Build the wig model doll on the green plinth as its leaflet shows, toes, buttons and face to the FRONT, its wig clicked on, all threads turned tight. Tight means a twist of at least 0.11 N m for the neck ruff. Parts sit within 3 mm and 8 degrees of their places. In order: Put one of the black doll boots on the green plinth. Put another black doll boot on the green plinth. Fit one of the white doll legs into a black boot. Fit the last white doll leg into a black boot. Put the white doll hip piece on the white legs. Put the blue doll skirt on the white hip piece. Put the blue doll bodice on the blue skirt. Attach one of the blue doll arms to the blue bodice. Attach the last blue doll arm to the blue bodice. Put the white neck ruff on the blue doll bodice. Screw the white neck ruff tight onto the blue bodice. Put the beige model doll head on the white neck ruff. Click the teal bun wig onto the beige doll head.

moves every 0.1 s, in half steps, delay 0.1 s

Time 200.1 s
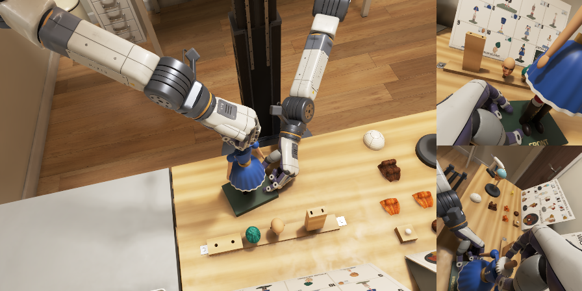C556 R491649354501600499599499488017t515524624i516568625m507545562r490542556l478541551e398564381 L500708358425556466460501592018t517476624i516431625m507456574r490460566l479461559e559648463

Lt496499500
Li498499500
Lt495499500
hold
R499502496 L498518502t495499500i498499500
R499506494
R499510492 Lt494499500i498499500
R499512492500498500500
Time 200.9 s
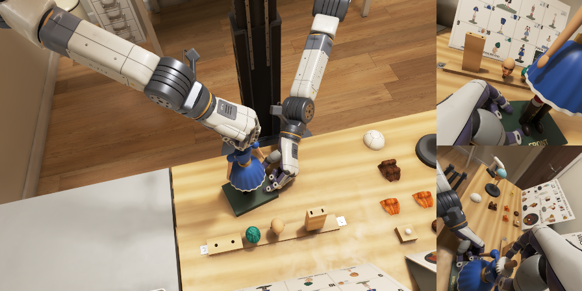C556 R491650354501600499599499488017t515524624i516568625m507545562r490542556l478541551e398565381 L500708358424556466460501592018t517476625i515431625m507456575r490460566l479461559e559648463

R499512494
R499514496 Lt493499499
R499514496t502511498i501490498r500501499 Li498499500
R499514496
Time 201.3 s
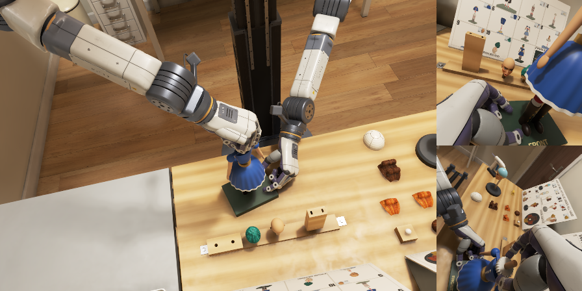C556 R491652354501600499599499489017t515524624i516568625m507545562r490542556l478541551e399566380 L500708358424556466460501592018t516476624i515431625m507456575r490460566l479461559e559648463

R499512496 L500518502t493499499i498499500
Lt493499499
R499500496 L500518502t492499500i498499500
Lt492498500
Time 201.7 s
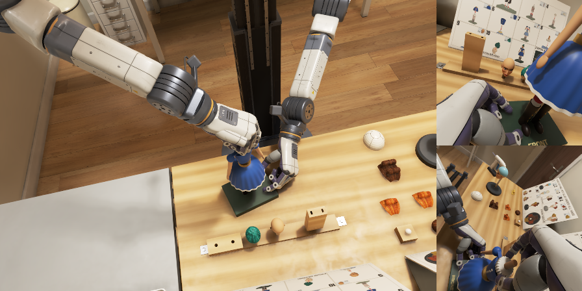C556 R491653353501600499599499489017t516524624i516568625m507545562r490543556l478541551e399566380 L500708358424556466460501591018t516476624i515431625m507456575r490460566l479461559e559648463

hold
hold
hold
Lt492499499
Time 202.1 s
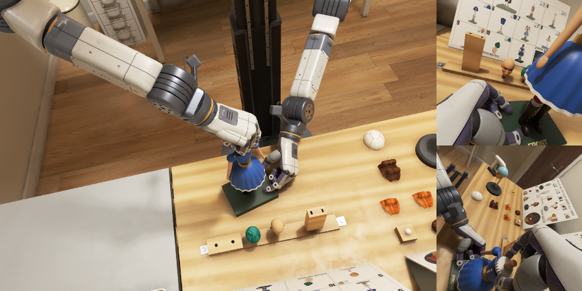C556 R491653353501600499599499489017t516524624i516568625m507545562r490543556l478541551e399566380 L500708358424556466460501592017t516476625i515431625m507456575r490460566l479461559e559648463

R500504498500510500500e493502505
R500504498500530500500t500511497e488520514
R500504500500548500500e475538526
R500502498500562498500e472566538 Lt491498499
